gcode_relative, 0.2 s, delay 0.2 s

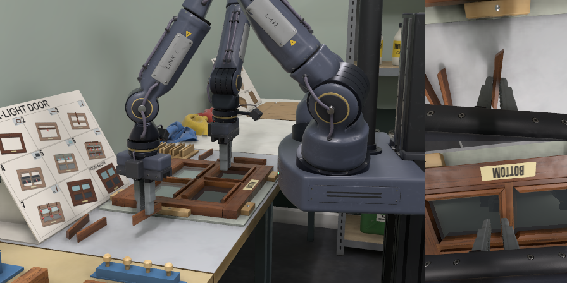R 320 -81 70, 0 0 -100, 21 98 0, 17. L 465 246 59, 1 0 -100, -93 36 -1, 11. Base. Camera 200 1331 460, 11 -97 -22, -99 -11 -1

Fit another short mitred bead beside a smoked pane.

T1 G91 G1 X-10.5 Y-53.6 Z-1.0 A0.1 B0.1 C0.2 S21.8
T2 G91 G1 X-16.5 Y-23.7 Z0.6 A0.0 B0.2 C-13.8 S0.0
